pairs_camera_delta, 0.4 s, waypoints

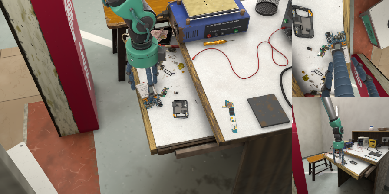R 2 -32 1189, 7 66 75, -65 60 -47, 78. Camera 904, -6 -65 -76

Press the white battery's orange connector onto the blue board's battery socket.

position x=-1 y=-1 z=-2 rotation rx=+0.9 ry=-0.4 rz=+0.3
